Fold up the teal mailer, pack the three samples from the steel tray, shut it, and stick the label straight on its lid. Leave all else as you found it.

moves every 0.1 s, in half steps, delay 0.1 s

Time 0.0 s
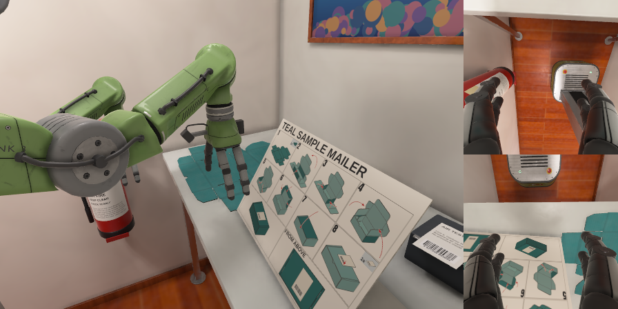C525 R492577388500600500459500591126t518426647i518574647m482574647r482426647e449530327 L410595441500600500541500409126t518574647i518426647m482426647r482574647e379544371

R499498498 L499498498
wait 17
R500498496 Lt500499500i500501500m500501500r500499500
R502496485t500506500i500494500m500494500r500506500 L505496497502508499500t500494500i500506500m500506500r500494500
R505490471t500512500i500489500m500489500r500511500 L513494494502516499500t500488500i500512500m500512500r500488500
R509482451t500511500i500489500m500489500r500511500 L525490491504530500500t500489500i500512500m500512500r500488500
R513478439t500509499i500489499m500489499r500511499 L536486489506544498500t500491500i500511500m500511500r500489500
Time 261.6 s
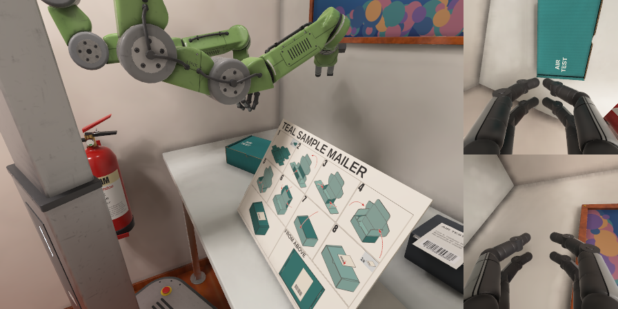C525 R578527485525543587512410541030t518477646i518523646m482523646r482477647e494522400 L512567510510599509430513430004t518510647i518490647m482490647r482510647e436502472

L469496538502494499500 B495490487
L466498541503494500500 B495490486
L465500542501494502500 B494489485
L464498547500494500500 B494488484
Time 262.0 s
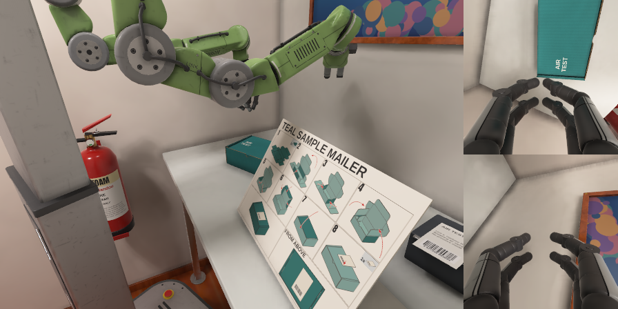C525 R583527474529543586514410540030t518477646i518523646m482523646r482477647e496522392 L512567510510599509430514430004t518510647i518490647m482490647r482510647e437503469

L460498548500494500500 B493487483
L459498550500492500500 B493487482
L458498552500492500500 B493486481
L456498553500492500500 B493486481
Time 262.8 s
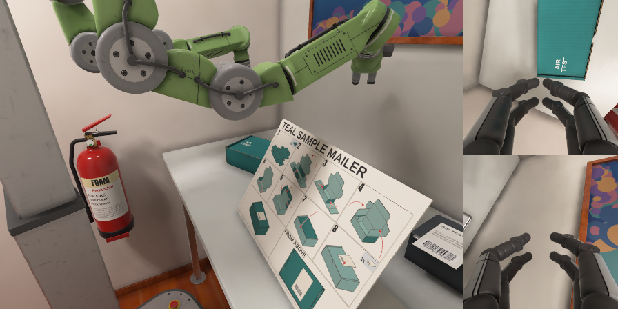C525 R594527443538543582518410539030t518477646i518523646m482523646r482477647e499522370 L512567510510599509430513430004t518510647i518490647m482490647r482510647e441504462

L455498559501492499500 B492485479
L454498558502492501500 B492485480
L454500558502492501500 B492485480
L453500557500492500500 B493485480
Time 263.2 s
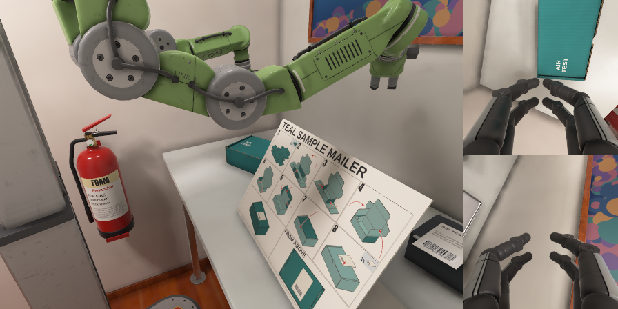C525 R598527424543543579521410537030t518477646i518523646m482523646r482477647e499522358 L513567510510599509430514430004t518510647i518490647m482490647r482510647e444504458

L455498556500492500500 B493485480
L457498555500492500500 B493486481
L459498552500492500500 B492486481
L458498551502492501500 B493486482
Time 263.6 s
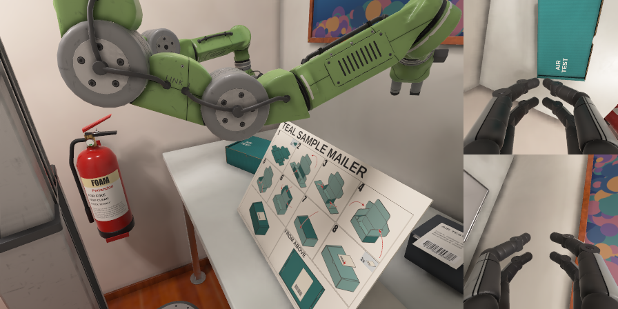C525 R602527407548543577523410536030t518477646i518523646m482523646r482477647e499522347 L513567510510599509430513430004t518510647i518490647m482490647r482510647e447504455

L460498550502492501500 B493487483
L464498546500494500500 B494488483
L466500544500494500500 B494488484
L466500542501494498500 B494489485
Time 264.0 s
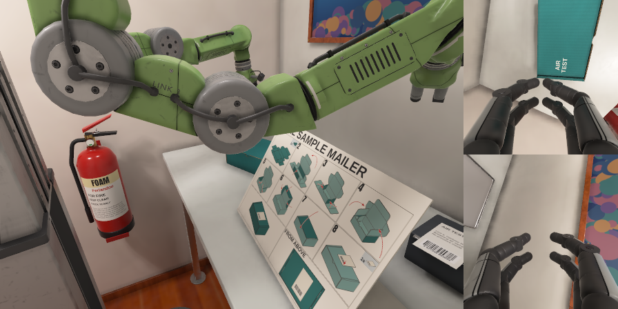C525 R604527390552543574525410535030t518477646i518523646m482523646r482477647e498522336 L513567510510599509430513430004t518510647i518490647m482490647r482510647e450503452

L468498539503494499500 B494490486
L472498534502496501500 B495491487
L473498533500496500500 B496491489
L475500530500496500500 B496492490
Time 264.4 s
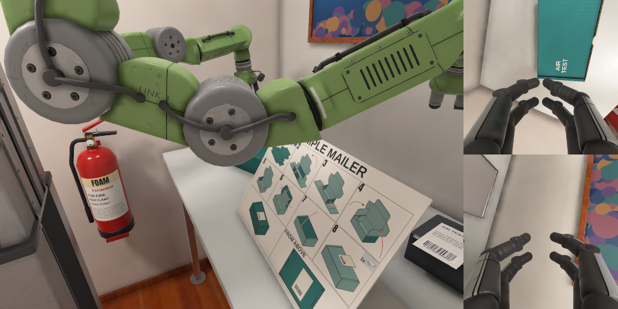C525 R605527377555543572526410534030t518477646i518523646m482523646r482477647e497522328 L513567509510599510429514430004t518510647i518490647m482490647r482510647e452503449

L480500526500496500500 B497493491
L484498521500496500500 B497495492
L486498517 B498496494
L488498514500498500500 B498496495
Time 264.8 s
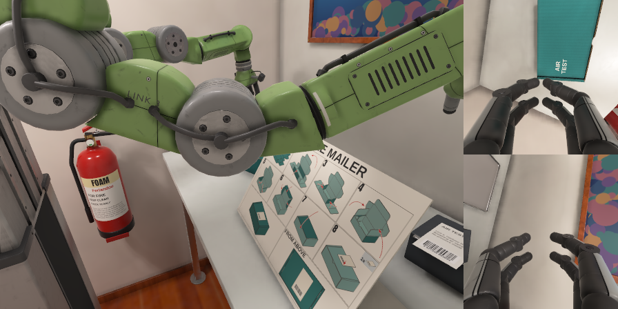C525 R606527369557543570527410533030t518477646i518523646m482523646r482477647e496522322 L514567509510599509430513430004t518510647i518490647m482490647r482510647e454503448

L490498510 B499497496
L494498503
hold
L497500501
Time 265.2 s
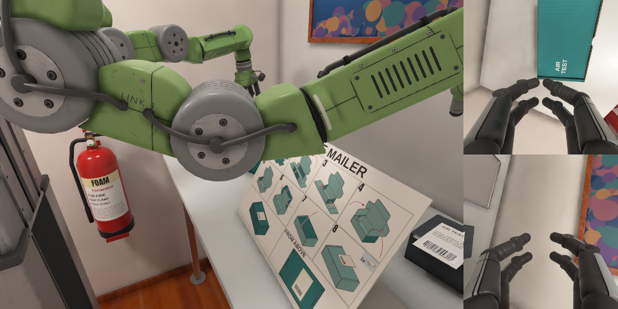C525 R606527366558543570528410533030t518477646i518523646m482523646r482477647e496522320 L514567509510599509429513430004t518510647i518490647m482490647r482510647e455502447

hold
hold
hold
hold
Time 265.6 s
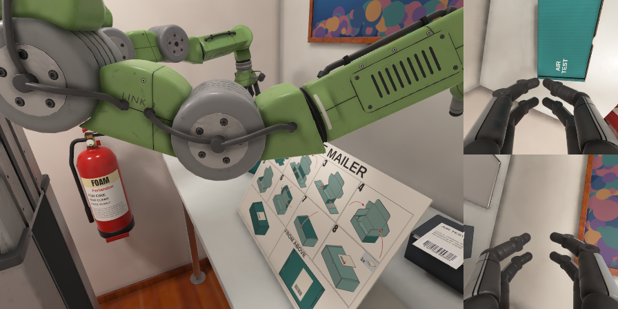C525 R606527366558543570528410533030t518477646i518523646m482523646r482477647e496522320 L514567510510599509429513430004t518510647i518490647m482490647r482510647e455502447

R498500499 L498500499
R498510499e502512501 L498510499e504512502
R498528499e503528499 L498526499e502528501
R498542499e502540501 L498542499e502540501
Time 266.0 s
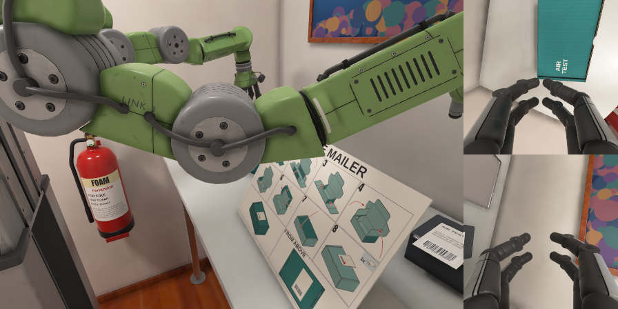C525 R606529366558543570527410533030t518477646i518523646m482523646r482477647e495522320 L514569510510599509429513430004t518510647i518490647m482490647r482510647e455503447

R498550499e502544501 L498550499e502544501
R498548499e500544500 L498548499e502544501
R498542499e502542501 L497542496e502544501
R496538498e502542501 L496538498e502542501
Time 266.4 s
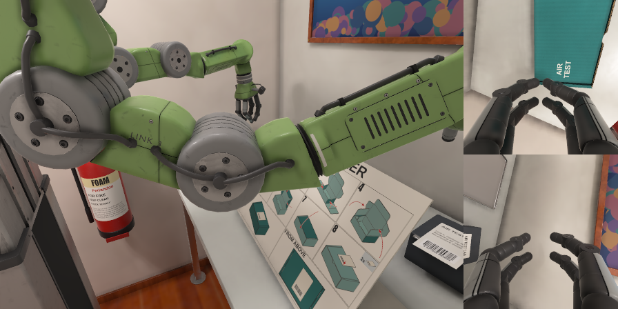C525 R606539366558543570528410533030t518477646i518523646m482523646r482477647e495532320 L514579510510599509429513430004t518510647i518490647m482490647r482510647e455513448

R496532498e504540500 L498532499e502538501
R498518499e506528501 L498518499e504526502
hold
hold
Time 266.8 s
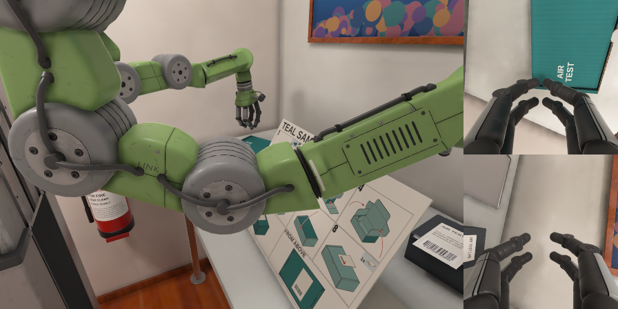C525 R606545366558543570528410533030t518477646i518523646m482523646r482477647e495540320 L514585510510599509429513430004t518510647i518490647m482490647r482510647e455521447

hold
hold
R498500495
R503502486
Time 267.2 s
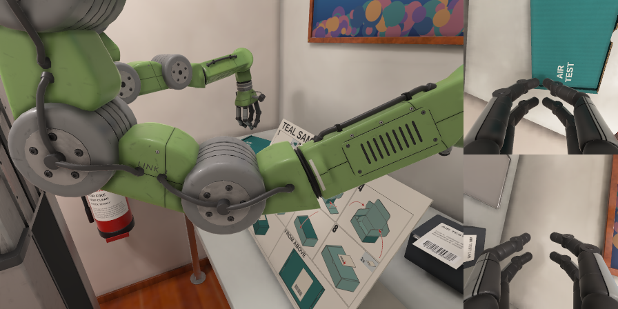C525 R606545366558543570527410533030t518477646i518523646m482523646r482477647e496540320 L514585509510599509429513430004t518510647i518490647m482490647r482510647e454521447

R510502473
R520504447
R527512426
R521532418501500498500
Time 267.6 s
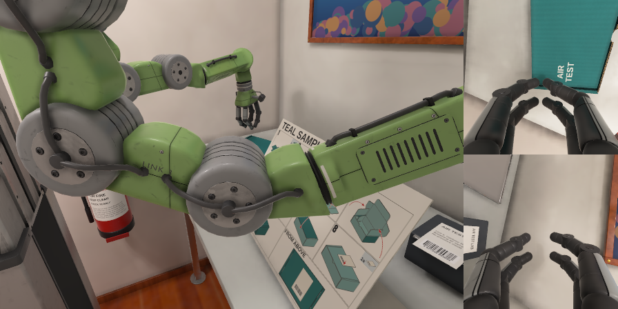C525 R609546358558543570527410533030t518477646i518523646m482523646r482477647e498539318 L514585510510599509429513430004t518510647i518490647m482490647r482510647e455521447

R508556422
R488578441
R472590464500500500500
R459594475
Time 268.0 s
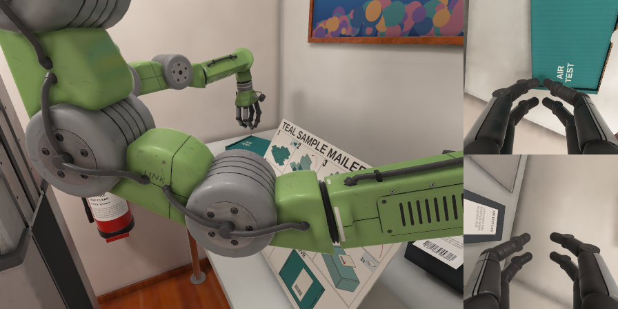C525 R610560343558542570527409532030t518477646i518523646m482523646r482477647e499541313 L514585509510599509429513430004t518510647i518490647m482490647r482510647e454521447

R452592479
R447592480
R442588480
R444582481
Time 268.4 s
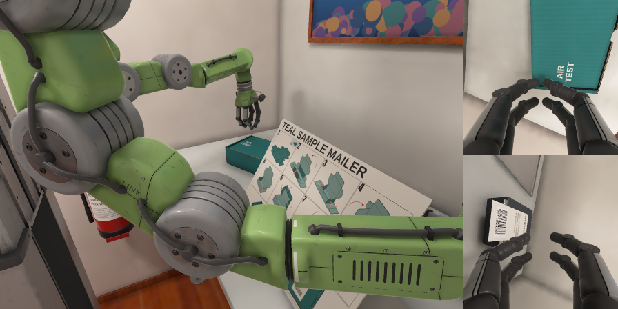C525 R599580339558542570527409533030t518477646i518523646m482523646r482477647e490549313 L514585510510599509429513430004t518510647i518490647m482490647r482510647e455521447

R451572485
R463552489
R477532492
R488514496
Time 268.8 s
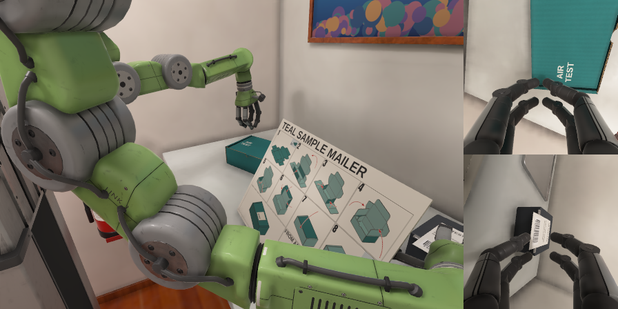C525 R590594336558542570527409532030t518477646i518523646m482523646r482477647e481553313 L514585509510599509429513430004t518510647i518490647m482490647r482510647e455521447

hold
hold
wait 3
R499498497
R500498496
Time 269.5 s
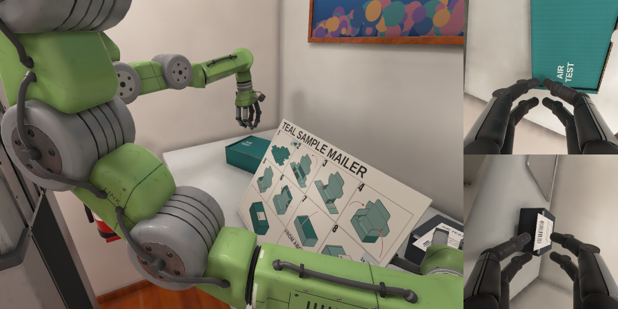C525 R590595336558542570527409533030t518477646i518523646m482523646r482477647e481554313 L514585509510599509429513430004t518510647i518490647m482490647r482510647e455521447

hold
hold
hold
R502508505
R507516513
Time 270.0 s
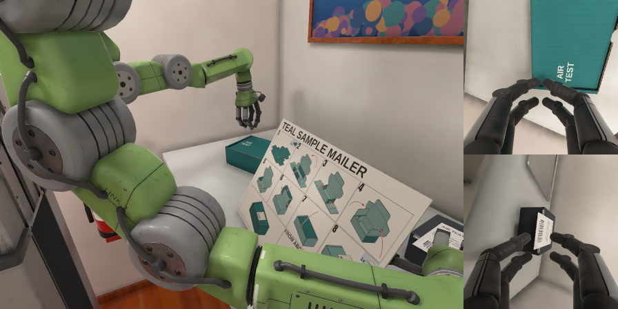C525 R590595335558542570527409533030t518477646i518523646m482523646r482477647e481554313 L514585509510599509429513430004t518510647i518490647m482490647r482510647e455521447

R514522521
R515522526
R514514524
R509508516
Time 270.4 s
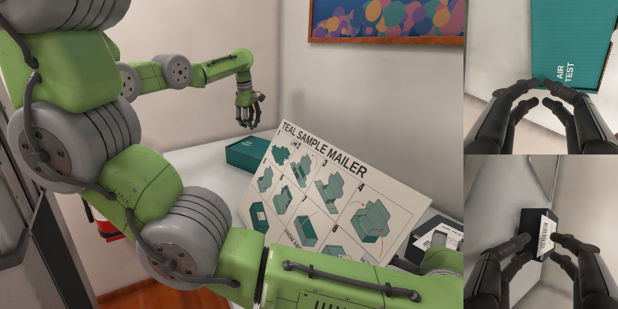C525 R593599340558542570527409532030t518477646i518523646m482523646r482477647e484554313 L514585509510599509429513430004t518510647i518490647m482490647r482510647e455521447

R505500507
hold
hold
hold
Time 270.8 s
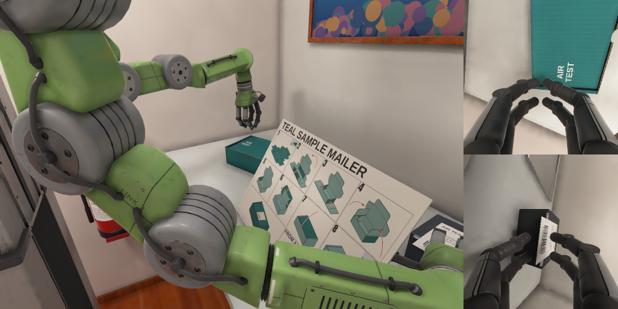C525 R594600342558542570527409533030t518477646i518523646m482523646r482477647e485554314 L514585509510599509429513430004t518510647i518490647m482490647r482510647e455521447

Rt500502500i500498500m500498500r500503500
Rt500504500i500496500m500495500r500505500
Rt500504500i500496500r500505500
Rt500504500i500496500m500495500r500505500
Rt500504500i500496500m500495500r500505500
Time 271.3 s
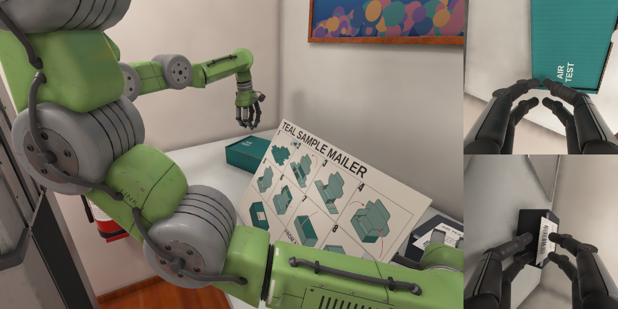C525 R594600342558542570527409533023t518480646i518520646m482519646r482481647e485554314 L514585509510599509429513430004t518510647i518490647m482490647r482510647e455521447

Rt500504500i500496500m500495500r500505500
Rt500504500i500496500m500495500r500505500
Rt500504500i500496500m500495500r500505500
Rt500504500i500496500m500495500r500505500
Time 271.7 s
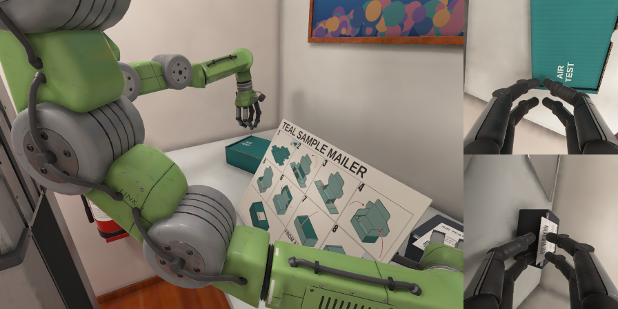C525 R594600342558542570527409533014t518485646i518515646m482513647r482487647e485554314 L514585509510599509429513430004t518510647i518490647m482490647r482510647e455521447

Rt500504500i500496500m500495500r500505500
Rt500504500i500495500m500495500r500505500
Rt500504500i500495500m500495500r500506500
Rt500504500i500495500m500500499
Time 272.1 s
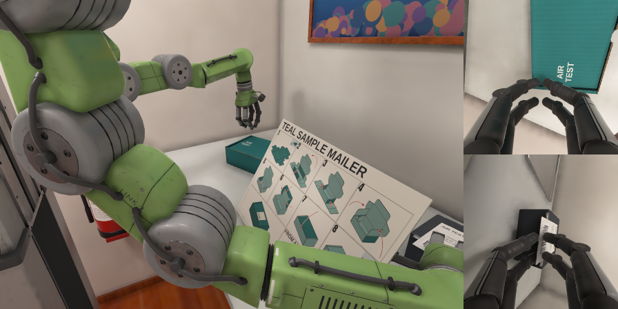C525 R594600342558542570527409533004t518490646i518511646m482509647r482492647e485554314 L514585509510599509429513430004t518510647i518490647m482490647r482510647e455521447

Rt500504500i500495500m500500499r500501499
Rt500501500i500499500m500497499r500503499
Rt500504498i500492496m500488496r500510495
Rt500509495i500485492m500481492r500517492
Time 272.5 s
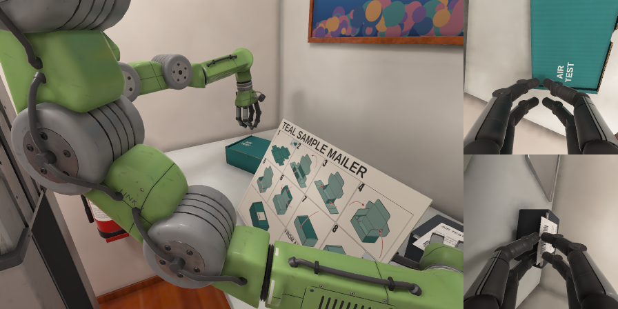C525 R594600342558542570527409532000t518492647i518508647m482509647r482493647e485554314 L514585509510599509429513430004t518510647i518490647m482490647r482510647e455521447

Rt500513493i500481489m500478489r500522488
Ri500482490
Rt500511494i500482491
Rr500521489
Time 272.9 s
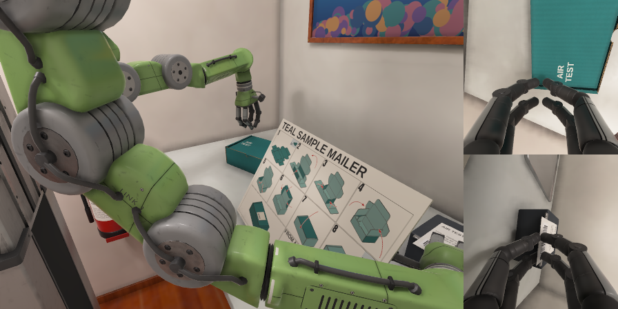C525 R594600342558542570527409532000t518494645i518507646m482507646r482495647e485554314 L514585510510599509429513430004t518510647i518490647m482490647r482510647e455521447

Rm500480490
hold
R498500499
R497492496
R496480495
R496468491
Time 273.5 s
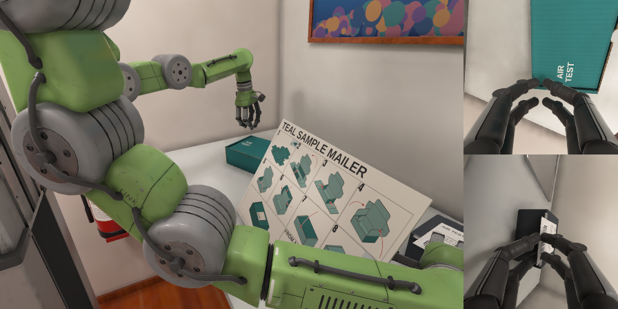C525 R594600342558542570527409532000t518494645i518506646m482506646r482495647e485554314 L514585510510599509429513430004t518510647i518490647m482490647r482510647e455521447

R501454489
R513436489m500487493r500525486
R523432492i500484492m500489494r500528484
R534426496
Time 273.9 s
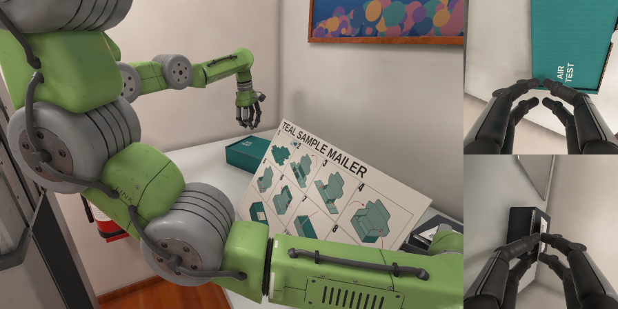C525 R595591340558542570527409532000t518494645i518506645m482502645r482492648e484553314 L514585509510599509429513430004t518510647i518490647m482490647r482510647e454521447

R543422500r500525486
R545414509
R544406515
R536398517
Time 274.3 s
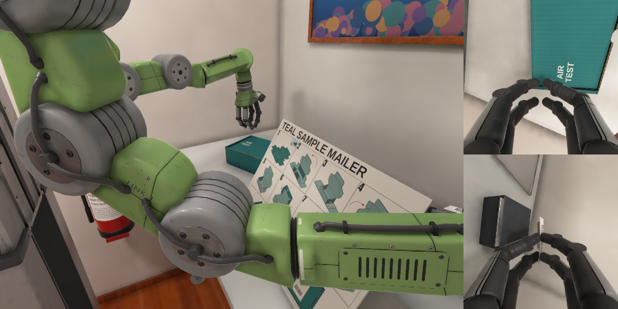C525 R604575341558542570527409533000t518494645i518506645m482504645r482493648e492548313 L514585509510599509429513430004t518510647i518490647m482490647r482510647e455521447

R526396523
R510402540500498500500
R496416554
R476444574502496501500
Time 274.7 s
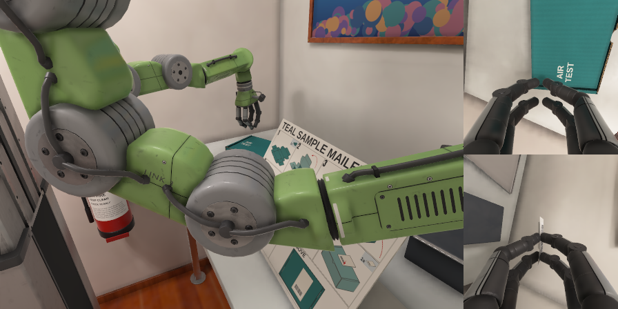C525 R610553347557542570527409533000t518494645i518506645m482504645r482493648e499541314 L514585509510599509429513430004t518510647i518490647m482490647r482510647e454521447

R459470589504496502500
R449488595504496502500
R445496593504494502500
R445500593504494502500
